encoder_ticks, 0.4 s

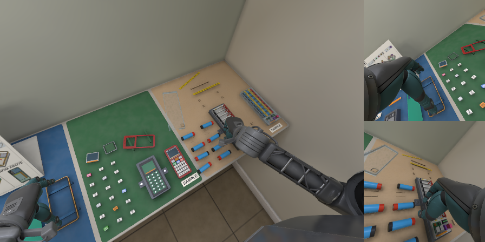R joints -35 27 -10 135 -21 -74 64, 321 -302 874, 4 -4 -100, 82 -57 6, 15, tips 15 26 125, 15 67 126, 7 44 74, -10 40 66. L joints -31 46 9 142 26 -71 32, 367 312 980, 0 1 -100, -100 0 0, 96, tips 15 12 123, 21 -106 124, 4 -106 125, -13 -107 122. Torso joints 453. Base. Camera 184 50 1499, 39 -30 -87, -51 -86 7
1645,2354,1937,3581,1815,1204,2773,15,15,26,125,15,67,126,7,44,74,-10,40,66,1698,2573,2151,3661,2342,1244,2410,96,15,12,123,21,-106,124,4,-106,125,-13,-107,122,453,0,0,2048

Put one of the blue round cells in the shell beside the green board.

1566,2517,1918,3603,1923,1415,2654,15,15,26,125,15,68,126,7,44,74,-10,40,66,1699,2574,2151,3662,2342,1243,2410,96,15,12,123,21,-106,124,4,-106,125,-13,-107,122,452,0,0,2048
